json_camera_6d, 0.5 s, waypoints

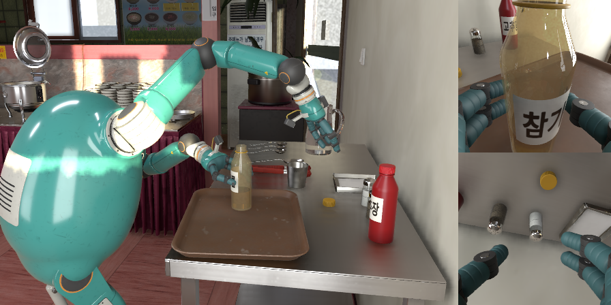R 284 -24 1188, 50 81 30, -19 -24 95, 55, tips 0 -37 145, 12 35 147, -12 36 147. L 33 76 1223, 68 44 -59, -71 20 -68, 52, tips 0 35 145, 12 -33 146, -12 -34 146. Camera 480, 0 -97 -26
{"right": {"position": [0.284, -0.024, 1.188], "rotation": [-0.843, 0.537, -0.034, -0.189, -0.237, 0.953], "gripper": 0.055, "thumb": [0.000, -0.037, 0.145], "index": [0.012, 0.035, 0.147], "middle": [-0.012, 0.036, 0.147]}, "left": {"position": [0.033, 0.076, 1.223], "rotation": [0.178, -0.878, -0.444, -0.709, 0.199, -0.677], "gripper": 0.052, "thumb": [0.000, 0.035, 0.145], "index": [0.012, -0.033, 0.146], "middle": [-0.012, -0.034, 0.146]}}

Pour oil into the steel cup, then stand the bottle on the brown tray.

{"right": {"position": [0.284, -0.024, 1.188], "rotation": [-0.843, 0.536, -0.034, -0.188, -0.237, 0.953], "gripper": 0.055, "thumb": [0.000, -0.037, 0.145], "index": [0.012, 0.036, 0.147], "middle": [-0.012, 0.036, 0.147]}, "left": {"position": [0.033, 0.075, 1.222], "rotation": [0.182, -0.876, -0.447, -0.709, 0.199, -0.677], "gripper": 0.037, "thumb": [0.000, 0.008, 0.137], "index": [0.012, -0.010, 0.140], "middle": [-0.012, -0.010, 0.140]}}
